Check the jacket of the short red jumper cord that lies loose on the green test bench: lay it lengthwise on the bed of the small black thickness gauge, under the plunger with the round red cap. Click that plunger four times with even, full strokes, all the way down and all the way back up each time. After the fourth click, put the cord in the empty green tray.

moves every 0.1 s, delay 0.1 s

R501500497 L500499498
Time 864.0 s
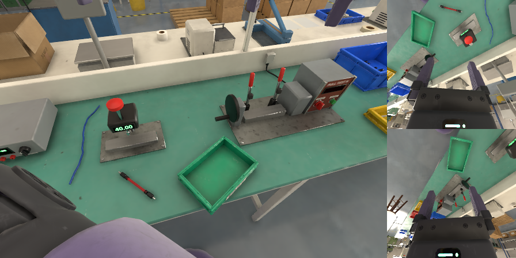C551 R525517303500600500413500549068e538487251 L455519328500600500413500549068e435489277

L501501498500501500500
L503507499498506499500
L505517500496514498500
L507529501493522496500e493519519
L509539501491529493500e490528524
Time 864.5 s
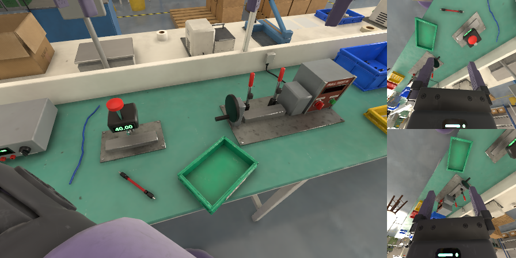C551 R525517303500600500413500549068e538487251 L457530329504600491429509570068e433493282

L509546499491535490500e487535524
R500500497 L509551495492538486500e485542522
L507553489494539482500e483548516
L503552485496538480500e482552508
L499549482499536478500e483552501
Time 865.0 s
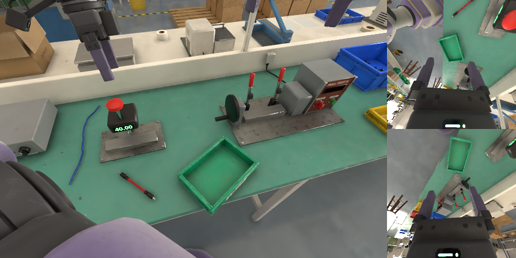C551 R525517303500600500413500549068e538487250 L460559325520593471500530595068e423518290

L494545480502531477500e481548490
L490539479506526479500e483544482
L487533479508521482500e484537476
L485527480508517485500e487527474
L484521482508512489500e490520475
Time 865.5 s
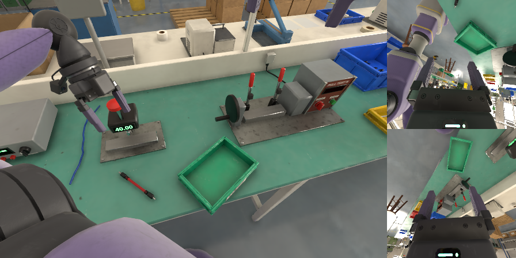C551 R525516303500600500413500549068e538487251 L454578315539587469548509587068e414542279

L486515485507509493500e492513477
L489510488506506496500e495507484
L494505493503503498500
hold
hold
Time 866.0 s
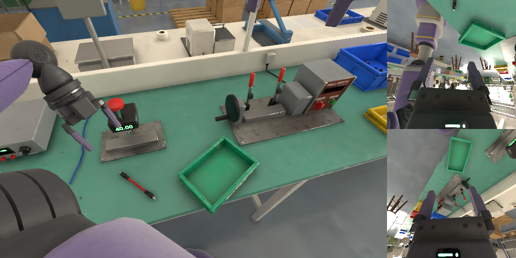C551 R526517303500600500413500549068e538487251 L449583312542586473555500584068e412546271

hold
hold
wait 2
L501498497
L501498496
hold
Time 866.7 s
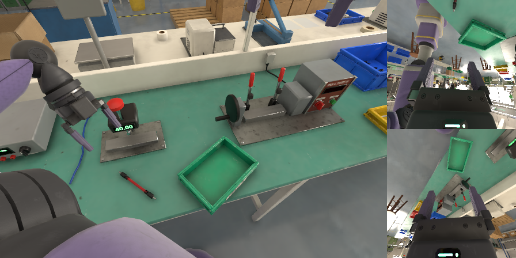C551 R526517303500600500413500549068e538487251 L450582311542586472555500584068e411547271

hold
hold
R501501497 L501500498
R501504497e503508505 L501503498e502508502
R501509497e507516507 L500508498e503518502
R501515498e507522508 L500513498e504524502
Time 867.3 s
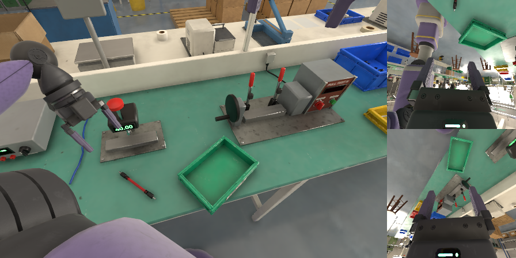C551 R526517303500600500413500549068e541489252 L450583311542586472555500584068e412550271

R501519498e507524507 L501518498e504527502
R500523497e508525506 L501522499e504528502
R500525497e508525505 L500524498e504528502
R501522497e504524505 L500521498e503526502
R501521497e503525506 L501520498e503525502
